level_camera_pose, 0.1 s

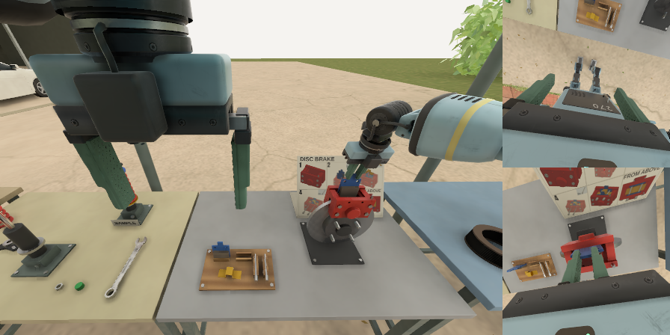R 330 335 480, 1 97 25, 100 -1 1, 20. L -71 122 141, 0 100 0, 100 0 0, 110. Base. Camera 684, 0 54 84, 100 0 0
R582584370501597525600499501020 L482530285500600500600500500110 B500500500

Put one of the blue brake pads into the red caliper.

R582590370500597525600499501010
